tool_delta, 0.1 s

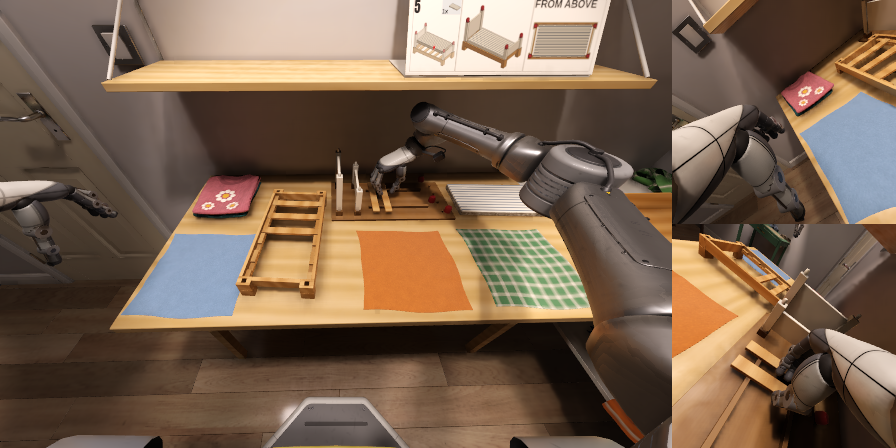R 171 458 616, 0 100 0, -100 0 -2, 23, tips 15 31 135, 25 70 136, 7 70 135, -11 71 131. L -494 325 296, 0 100 0, 0 0 -100, 104, tips 9 10 133, 25 -112 135, 6 -113 135, -11 -113 131. Base. Head 0 45. Camera 1285, 0 71 70, 100 0 0

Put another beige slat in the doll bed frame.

R500500503500500500501t500499500m500500500 L500500500500500500500 B500500500
